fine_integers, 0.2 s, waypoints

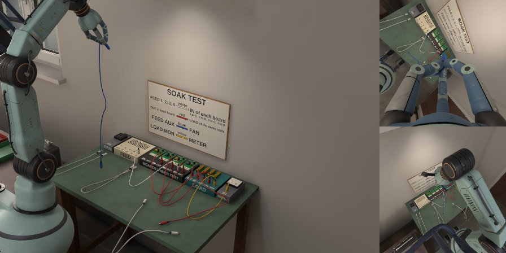R 350 -1 703, 55 -4 -84, 39 -87 30, 0, tips 0 -6 146, 10 5 148, -6 4 146. Base. Camera -757 -1201 1131, 74 51 -45, 58 -81 3
35049,-123,70301,27575,7070,8062,43,0,-643,14576,960,500,14761,-638,371,14623,0,0,0

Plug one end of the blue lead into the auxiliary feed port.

35852,3182,69365,27811,8418,7533,8,0,-117,14336,-480,-219,13968,222,200,14215,2,4,0
